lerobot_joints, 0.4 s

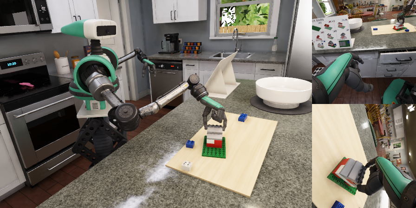R joints 42 51 -26 94 17 -95 25, 536 -460 1015, -19 -42 -88, 92 -39 -1, 37, tips 14 14 124, 14 85 125, 7 45 62, -10 43 56, -22 42 51. L joints -34 61 53 123 109 -78 -1, 331 323 1082, -18 -46 -87, -92 39 -2, 51, tips 15 -2 124, 15 -92 125, 6 -43 74, -10 -40 66, -21 -39 60. Torso joints 313. Base. Camera 211 -1261 1468, 9 93 -36, 99 -12 -7
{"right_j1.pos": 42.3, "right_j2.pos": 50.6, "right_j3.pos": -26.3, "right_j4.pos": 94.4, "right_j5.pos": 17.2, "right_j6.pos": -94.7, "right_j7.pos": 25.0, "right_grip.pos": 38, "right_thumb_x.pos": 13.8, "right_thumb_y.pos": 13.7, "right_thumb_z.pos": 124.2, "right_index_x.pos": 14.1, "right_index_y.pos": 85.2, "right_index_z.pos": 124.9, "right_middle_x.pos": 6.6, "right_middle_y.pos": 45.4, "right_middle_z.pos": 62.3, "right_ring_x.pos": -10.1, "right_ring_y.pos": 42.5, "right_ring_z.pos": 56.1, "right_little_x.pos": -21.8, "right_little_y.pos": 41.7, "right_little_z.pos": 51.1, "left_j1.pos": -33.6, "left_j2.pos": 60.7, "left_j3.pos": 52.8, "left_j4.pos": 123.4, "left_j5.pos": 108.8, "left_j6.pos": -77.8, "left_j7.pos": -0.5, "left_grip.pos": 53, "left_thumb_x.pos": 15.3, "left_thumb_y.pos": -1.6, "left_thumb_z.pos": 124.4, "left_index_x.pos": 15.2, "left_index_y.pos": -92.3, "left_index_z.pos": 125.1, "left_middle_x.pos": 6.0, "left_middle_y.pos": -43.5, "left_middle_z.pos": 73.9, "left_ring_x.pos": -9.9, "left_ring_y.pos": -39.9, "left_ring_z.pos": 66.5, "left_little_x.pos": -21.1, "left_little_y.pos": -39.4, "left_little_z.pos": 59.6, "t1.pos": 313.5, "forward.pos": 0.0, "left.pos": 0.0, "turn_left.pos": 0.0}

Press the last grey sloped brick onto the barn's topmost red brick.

{"right_j1.pos": 41.9, "right_j2.pos": 50.6, "right_j3.pos": -26.4, "right_j4.pos": 94.3, "right_j5.pos": 17.1, "right_j6.pos": -94.4, "right_j7.pos": 25.1, "right_grip.pos": 22, "right_thumb_x.pos": 18.0, "right_thumb_y.pos": 56.8, "right_thumb_z.pos": 110.2, "right_index_x.pos": 20.6, "right_index_y.pos": 37.3, "right_index_z.pos": 110.5, "right_middle_x.pos": 6.6, "right_middle_y.pos": 45.4, "right_middle_z.pos": 62.2, "right_ring_x.pos": -10.3, "right_ring_y.pos": 42.8, "right_ring_z.pos": 56.0, "right_little_x.pos": -21.3, "right_little_y.pos": 41.4, "right_little_z.pos": 51.4, "left_j1.pos": -33.6, "left_j2.pos": 60.8, "left_j3.pos": 52.7, "left_j4.pos": 123.4, "left_j5.pos": 108.8, "left_j6.pos": -77.7, "left_j7.pos": -0.5, "left_grip.pos": 53, "left_thumb_x.pos": 15.2, "left_thumb_y.pos": -1.9, "left_thumb_z.pos": 124.4, "left_index_x.pos": 14.9, "left_index_y.pos": -91.4, "left_index_z.pos": 124.7, "left_middle_x.pos": 6.0, "left_middle_y.pos": -43.9, "left_middle_z.pos": 73.1, "left_ring_x.pos": -9.9, "left_ring_y.pos": -40.5, "left_ring_z.pos": 67.1, "left_little_x.pos": -20.9, "left_little_y.pos": -39.5, "left_little_z.pos": 59.6, "t1.pos": 313.4, "forward.pos": 0.0, "left.pos": 0.0, "turn_left.pos": 0.0}
